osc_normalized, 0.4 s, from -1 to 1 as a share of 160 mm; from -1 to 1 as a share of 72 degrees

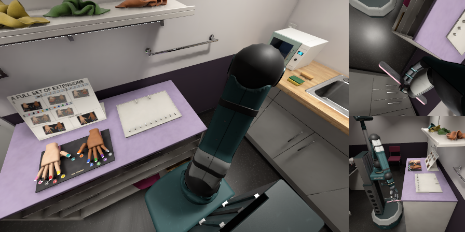R 281 -431 136, -6 -88 -47, 56 37 -74, 12, tips 15 32 123, 20 59 125, 4 59 125. Base. Head -29 52. Camera 6 136 781, 54 -31 -78, -49 -87 0

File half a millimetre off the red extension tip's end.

[-0.615, -0.479, -0.002, -0.066, 0.167, 0.066, 0.99, 0.000, 0.000, 0.000, 0.000, 0.000, 0.000, 0.000, 0.000, 0.000, 0.000, 0.000, 0.000, 0.000, 0.000]
